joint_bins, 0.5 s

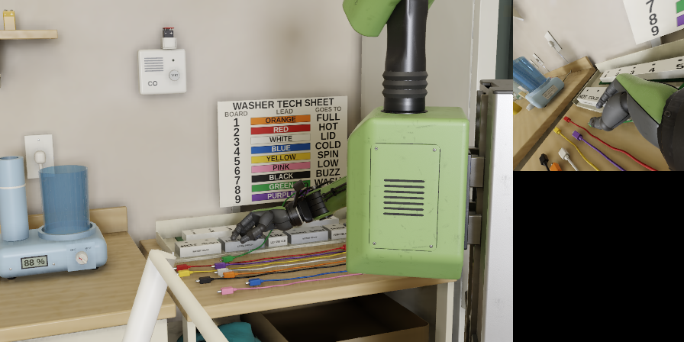R joints -25 76 65 36 146, 459 -565 54, 55 71 -44, 78 -63 -4, 12, tips 15 28 125, 15 66 125, 7 43 74, -10 40 66. Torso joints 663. Base. Camera 23 1054 542, 23 -96 -19, -97 -23 -1

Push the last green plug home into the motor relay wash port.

110 146 142 105 123 29 128 128 128 128 128 128 128 128 128 128 128 129 128 128 128 128
